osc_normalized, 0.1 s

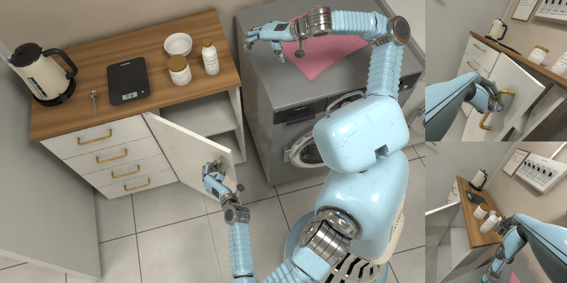R 528 -281 1064, 0 0 -100, 100 0 0, 108, tips 16 23 126, 25 155 127, 7 155 127, -11 156 122, -28 156 103. L 554 46 744, 7 -90 -43, -99 -11 6, 0, tips 15 -81 124, 24 -89 126, 6 -97 126, -11 -100 122, -28 -94 106. Camera 150 448 1954, 35 -35 -87, -84 -52 -13

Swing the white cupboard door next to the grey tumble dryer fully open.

[0.000, 0.000, 0.000, 0.000, 0.000, 0.000, -1.00, 0.000, 0.000, 0.000, 0.000, 0.000, 0.000, 0.000, 0.000, 0.000, 0.000, 0.000, 0.000, 0.000, 0.000, 0.000, 0.027, 0.149, -0.001, 0.022, -0.004, -0.007, 1.00, 0.000, 0.000, 0.000, 0.000, 0.000, 0.000, 0.000, 0.000, 0.000, 0.000, 0.000, 0.000, 0.000, 0.000, 0.000]
